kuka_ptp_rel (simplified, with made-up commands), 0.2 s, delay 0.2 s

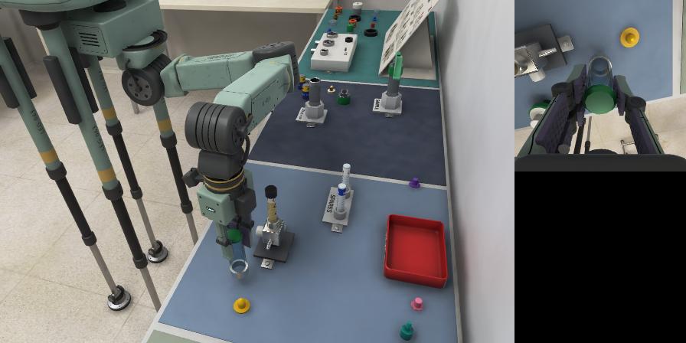R joints -8 101 80 92 79 100 102, 643 -332 108, 0 0 -100, -13 -99 0, 30. Torso joints 619. Camera 923 -732 654, -38 68 -62, 90 43 -7

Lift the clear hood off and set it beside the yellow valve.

PTP_REL {A1 -0.07, A2 -0.91, A3 0.82, A4 0.21, A5 0.77, A6 -0.91, A7 0.45}
GRIP(20.1)
